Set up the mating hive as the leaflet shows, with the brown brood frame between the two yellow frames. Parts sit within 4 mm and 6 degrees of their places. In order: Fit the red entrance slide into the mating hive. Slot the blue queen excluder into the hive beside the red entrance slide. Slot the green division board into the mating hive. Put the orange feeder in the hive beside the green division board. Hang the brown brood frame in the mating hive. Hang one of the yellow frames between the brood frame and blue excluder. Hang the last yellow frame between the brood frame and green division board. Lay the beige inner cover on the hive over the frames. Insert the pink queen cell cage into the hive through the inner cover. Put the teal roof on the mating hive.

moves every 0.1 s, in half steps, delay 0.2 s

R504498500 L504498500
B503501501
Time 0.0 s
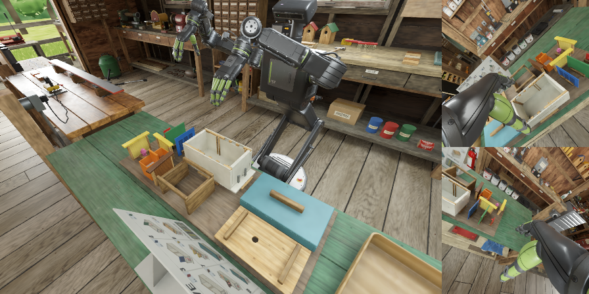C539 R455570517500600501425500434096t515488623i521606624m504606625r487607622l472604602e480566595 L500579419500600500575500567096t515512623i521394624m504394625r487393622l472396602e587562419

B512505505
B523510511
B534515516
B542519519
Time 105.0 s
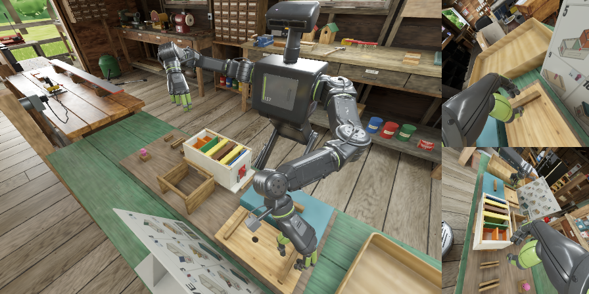C539 R457599437500600500534500406027t515526625i524567626m506568626r490541566l478539559e452576530 L539643305494600493424500564027t515474624i523432625m507432625r490460566l479461560e588595364

R504498500 L506534502
L502520500
L500506502
L500500502500500500500
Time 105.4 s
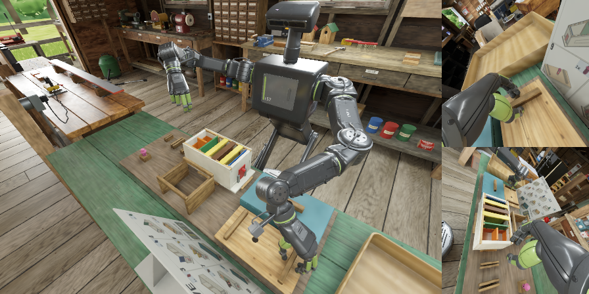C539 R457599437500600500534500406027t515526625i524567626m506568626r490541566l478539559e452576530 L541650305494600493423500564027t515474624i523432625m507432625r490460566l479461560e591598364

Lt500495500i500504500m500504501
hold
L502500502500500500500t500495500i500504500m500504500
Lt500498500i500504500m500505500
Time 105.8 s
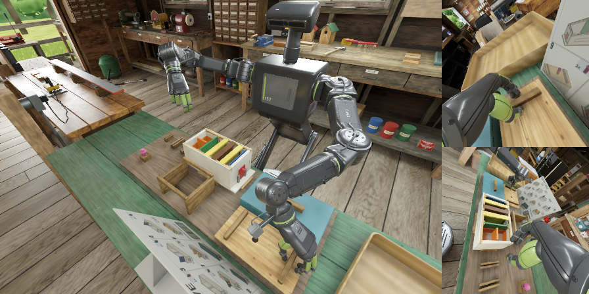C539 R457599437500600500534500406027t515526625i524567626m506568626r490541566l478539559e452576529 L541650305494600493423500564023t515472624i523434625m506434625r490460566l479461560e590599364

Lt500501500i500504500m500505500
Li500504500m500505500
Li500504500m500505500
Li500504500m500505500
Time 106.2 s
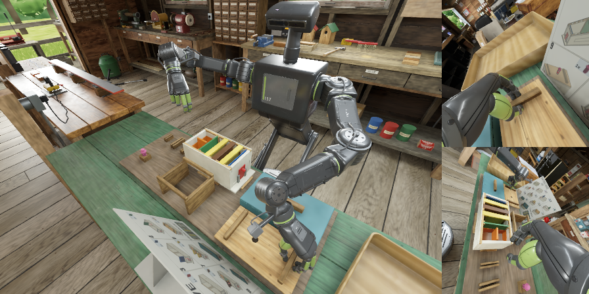C539 R457600437500600500534500406027t515526625i524567626m506568626r490541566l478539559e452576529 L541650305495600493423501564017t515471625i523439625m507439625r490460566l479461560e590598364

Li500505500m500505500
Li500505500m500499500
L500502502t500498500i500502500m499500500
Lt501489497i499503498m499504498r500500499l500500499
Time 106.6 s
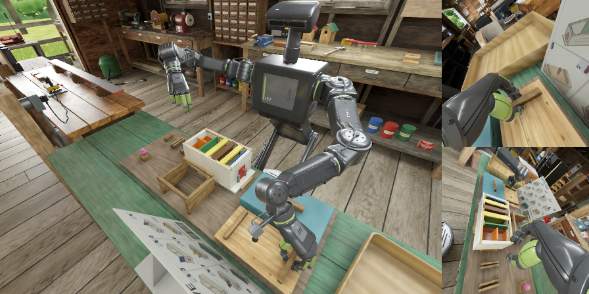C539 R457599437500600500534500406027t515526625i524567626m506568626r490541566l478539559e452576529 L541650305495600493423501564013t515472625i524444626m507444625r490460566l479461560e590598364

Lt502481494i498507496m499508497r500500497l500500497
Lt502476491i498511495m500511495l501500497
L502496500r500500497
L502480500504500504500t502478493r500500497l501499497
L502460500506500508500
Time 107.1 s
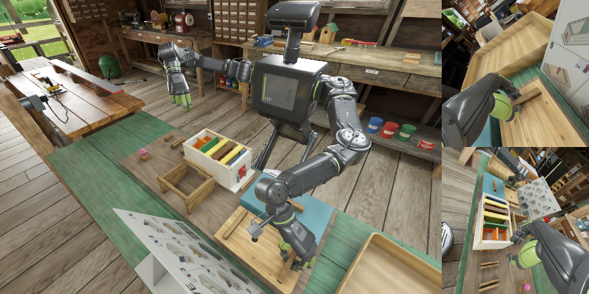C539 R457599437500600500534500406027t515526625i524567626m506568626r490541566l478539559e452576529 L541651305495600493423500564010t515469624i523445625m506445624r490460564l479461557e590599364

L504450500508500510500t502478492r500500497l500500498
L506452500508500510500t502476491i498509496m498509496r500500497l500500498
L504468500506500508500
hold
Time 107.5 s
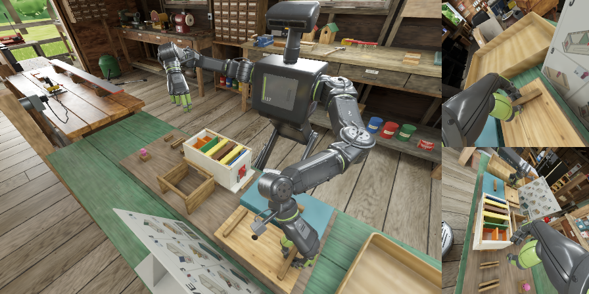C539 R457600437500600500534500406027t515526625i524567626m506568626r490541566l478539559e452576530 L541644305490599497424495564010t515470625i524446625m507445624r491460560l479460554e592595364

Lr499499498l500499499
hold
hold
Li498509497r500498499l500499499
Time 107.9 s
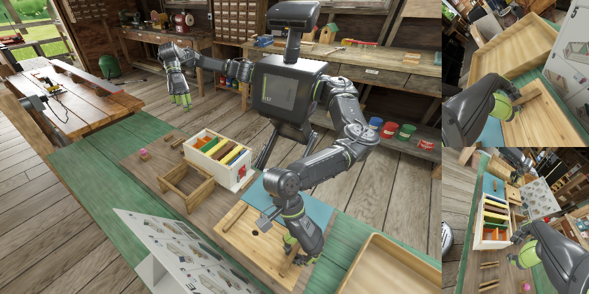C539 R457599437500600500534500406027t515526625i524567626m506568626r490541566l478539559e452576530 L541641305487599499424491564010t515470624i524446624m506445624r490460558l479460553e593594363

L502486502
L502464502
L496436514
L489410536
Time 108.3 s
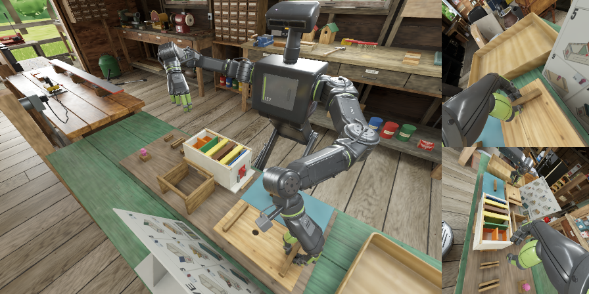C539 R457599437500600500534500406027t515526625i524567626m506568626r490541566l478539559e452576530 L541639305487599499424491564010t515470624i524446625m506445624r490458556l478458551e593593363

L478404563
L467420589504500502500e494442506
Re502492498 L461444609e488432508
L458462619504498500500e484432516
